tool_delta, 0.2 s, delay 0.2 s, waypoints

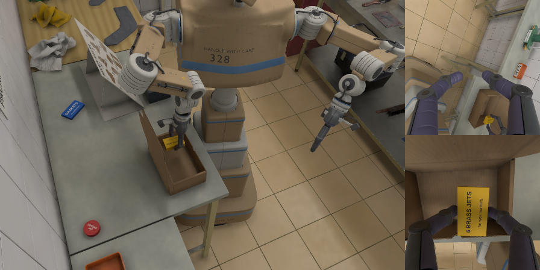R -63 1073 769, -20 98 -7, -35 0 94, 41, tips 0 -29 146, 0 29 146. L 434 932 663, -35 82 -46, -49 -58 -65, 30, tips 0 23 146, 0 -23 146. Base. Camera 1189, 4 80 60, 100 -5 0

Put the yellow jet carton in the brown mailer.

R499501505500500500485t500509498i500487497 L500500500500500500501t500501500i500500500 B500500500
